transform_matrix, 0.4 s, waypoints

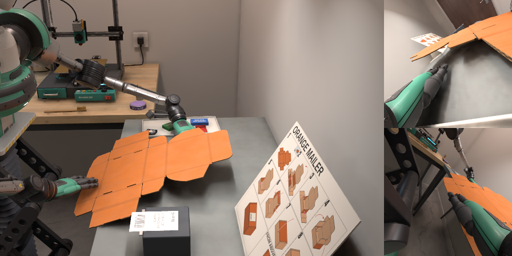R 219 -92 804, 12 25 -96, 44 85 28, 29, tips 56 104 74, 27 143 97, 4 153 103, -17 146 96, -40 124 84. L 563 205 817, 14 -35 -93, -36 85 -38, 29, tips 55 -104 74, 27 -144 97, 5 -153 102, -18 -144 97, -40 -122 85. Base. Camera 610 -1205 1571, -1 91 -41, 100 1 -1
right matrix: -0.892 0.436 0.121 0.219 0.452 0.855 0.255 -0.092 0.007 0.282 -0.959 0.804; gripper: 0.029; thumb: 0.056 0.104 0.074; index: 0.027 0.143 0.097; middle: 0.004 0.153 0.103; ring: -0.017 0.146 0.096; little: -0.040 0.124 0.084
left matrix: -0.921 -0.361 0.144 0.563 -0.389 0.854 -0.346 0.205 0.002 -0.375 -0.927 0.817; gripper: 0.029; thumb: 0.055 -0.104 0.074; index: 0.027 -0.144 0.097; middle: 0.005 -0.153 0.102; ring: -0.018 -0.144 0.097; little: -0.040 -0.122 0.085
base: 0.000 0.000 0.000

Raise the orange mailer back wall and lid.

right matrix: -0.891 0.438 0.118 0.218 0.454 0.856 0.249 -0.093 0.009 0.275 -0.961 0.809; gripper: 0.028; index: 0.027 0.143 0.098; middle: 0.004 0.153 0.101; ring: -0.017 0.143 0.099; little: -0.040 0.124 0.085
left matrix: -0.945 -0.304 0.123 0.571 -0.328 0.876 -0.354 0.130 0.000 -0.374 -0.927 0.815; middle: 0.004 -0.152 0.103; little: -0.040 -0.123 0.085
